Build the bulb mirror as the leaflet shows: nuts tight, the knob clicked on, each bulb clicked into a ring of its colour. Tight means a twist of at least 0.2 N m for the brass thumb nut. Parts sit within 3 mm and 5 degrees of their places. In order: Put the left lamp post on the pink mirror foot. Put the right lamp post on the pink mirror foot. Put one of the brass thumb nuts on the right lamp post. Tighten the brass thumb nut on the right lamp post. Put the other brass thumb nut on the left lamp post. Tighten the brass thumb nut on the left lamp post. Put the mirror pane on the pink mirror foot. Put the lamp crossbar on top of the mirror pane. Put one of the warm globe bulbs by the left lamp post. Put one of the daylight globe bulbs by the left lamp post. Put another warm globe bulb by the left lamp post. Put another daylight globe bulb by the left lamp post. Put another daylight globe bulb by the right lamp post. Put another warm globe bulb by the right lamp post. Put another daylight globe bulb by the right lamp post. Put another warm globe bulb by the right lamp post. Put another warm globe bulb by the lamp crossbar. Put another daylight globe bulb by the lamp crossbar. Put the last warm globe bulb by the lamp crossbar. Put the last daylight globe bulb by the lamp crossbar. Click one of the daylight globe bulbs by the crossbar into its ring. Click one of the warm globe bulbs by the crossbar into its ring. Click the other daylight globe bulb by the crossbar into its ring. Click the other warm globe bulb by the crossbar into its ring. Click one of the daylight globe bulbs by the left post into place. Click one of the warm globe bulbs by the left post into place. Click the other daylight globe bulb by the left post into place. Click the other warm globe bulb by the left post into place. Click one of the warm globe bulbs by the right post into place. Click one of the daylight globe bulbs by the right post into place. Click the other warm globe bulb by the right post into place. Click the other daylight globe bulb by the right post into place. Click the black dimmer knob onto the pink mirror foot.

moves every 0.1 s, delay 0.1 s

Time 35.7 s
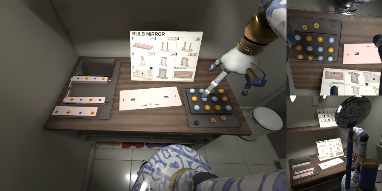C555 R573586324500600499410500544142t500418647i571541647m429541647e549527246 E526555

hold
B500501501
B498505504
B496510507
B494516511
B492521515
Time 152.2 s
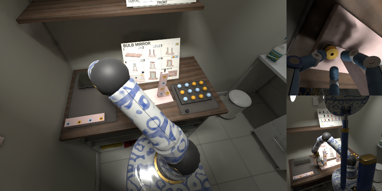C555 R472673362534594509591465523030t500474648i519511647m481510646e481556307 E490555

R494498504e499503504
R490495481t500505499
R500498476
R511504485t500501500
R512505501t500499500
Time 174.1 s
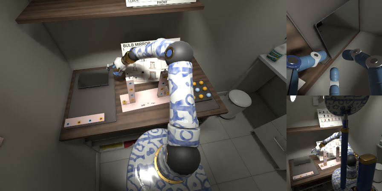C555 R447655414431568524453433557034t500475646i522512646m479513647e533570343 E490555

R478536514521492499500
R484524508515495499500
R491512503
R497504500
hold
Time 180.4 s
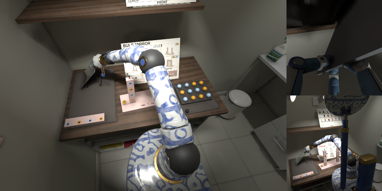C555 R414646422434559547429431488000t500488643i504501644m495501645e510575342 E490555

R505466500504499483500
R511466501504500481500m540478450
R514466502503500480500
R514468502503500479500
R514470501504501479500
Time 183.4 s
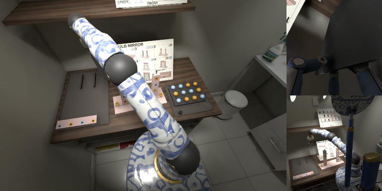C555 R427613419487582555402497481000t500489642i504502644m496501645e485564320 E490555

hold
R504501499501500500500
R508506498502500501500
R513511494503498502500
R517515491504497503500
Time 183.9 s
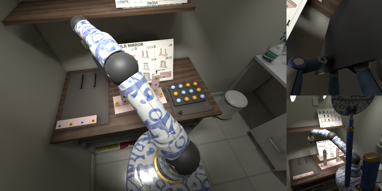C555 R429615419486581557402496481000t500489642i504502644m496501646e487561318 E490555

R521517486505495505500
R523517481506492506500
R524511476505489506500
R524506473504487505500
R523500475503486504500
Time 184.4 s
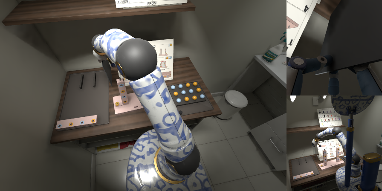C555 R440623410470573561407490466000t500489642i504502644m496501646e498546309 E490555

R521494478502485504500
R519489482501486503500
R517486485500487502500
R516484486499487501500
R516481488498486501500
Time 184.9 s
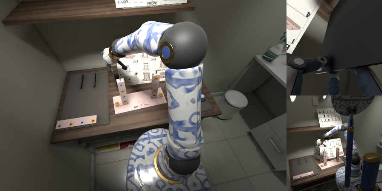C555 R450619399451569554418486444000t500489642i504502644m496501646e522537309 E490555

R519477488497484501500
R521472488497482501500
R523467488496479500500
R525463488496476500500
R528460489496475500500
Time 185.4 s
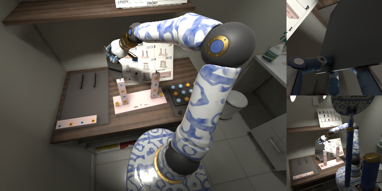C555 R459606391438571533440483422000t500489642i504502644m496501646e546538310 E490555

R530458489496474499500
R529459488497474498500
R529460486498474497500
R531461485498474497500
R532462483499474496500
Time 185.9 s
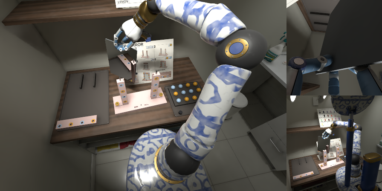C555 R474586383434575500479481404000t500489642i504502644m496501646e558544314 E490555

R532464481500474495500
R532466478501475495500
R532469478501476495500
R529473479501478496500
R522480483501483497500
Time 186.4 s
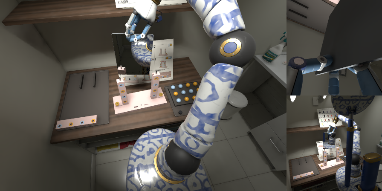C555 R490569372447581475521484404000t500489642i504502644m496501646e557547319 E490555

R515486488500488498500
R509493494
R504497499499498499500
hold
R501499499
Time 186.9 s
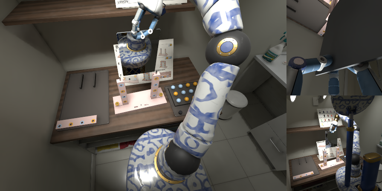C555 R496564368453582468534484408000t500489642i504502644m496501646e555547320 E490555

hold
hold
hold
hold
R499501498500499500500
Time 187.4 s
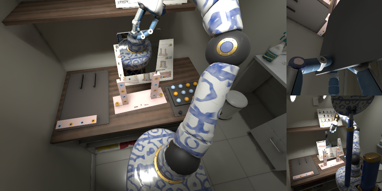C555 R496564367453582468534483408000t500489642i504502644m496501646e555547320 E490555

R498503495500498500500
R498506494501498500500
R498508495
R499509498500499500500
R499509500
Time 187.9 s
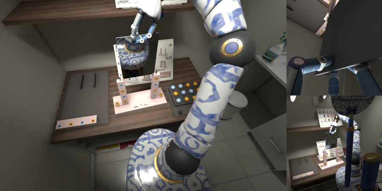C555 R495568365454582467537484408000t500489642i504502644m496501646e557546318 E490555

R499507500500500499500
R499505499
hold
hold
hold
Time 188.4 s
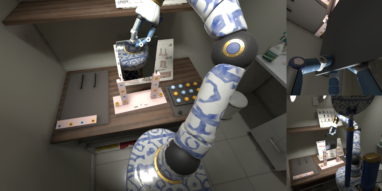C555 R494571365454583467537483409000t500489642i504502644m496501646e558547318 E490555

hold
hold
hold
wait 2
R500503500500500499500
R499509500
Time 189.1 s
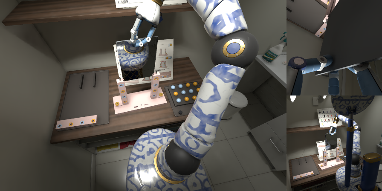C555 R494571365455583467537483409000t500489642i504502644m496501646e558547318 E490555

R499517500
R499525500501500499500
R500533499
R500539499
R501541500
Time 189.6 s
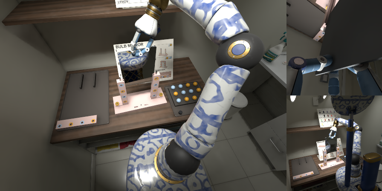C555 R493585365456583467537483409000t500489642i504502644m496501646e561547317 E490555

R502542501e518515508
R501544499e519518510
R501544499e518521511
R500544498e517522511
R501543499
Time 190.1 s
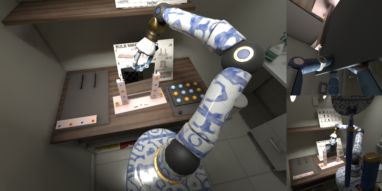C555 R493608365456583467537483408000t500489642i504502644m496501645e570555321 E490555

R501537499
R501530498
R501521498
R501515498
R501509498
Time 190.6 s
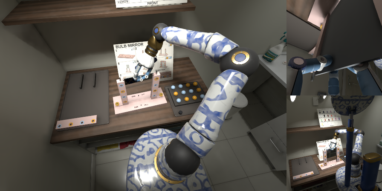C555 R494625365456583467537483408000t500489642i504502644m496501645e574562325 E490555

R501505499
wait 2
R500499499
hold
Rt500522485i468482468m534481465
Rt500508496i487493492m514492491
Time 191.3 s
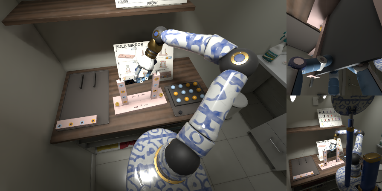C555 R494627365456583467537483408000t500489642i504502644m496501646e575563325 E490555

Rt500499500i500500501m499500500
Rt500499500i501500500m499500500
Rt500499499i501500499m499500499
R500500500t500499500i502500499m500500499
Rt500494500i506503499m495503499
Rt500487503i512507501m489507500
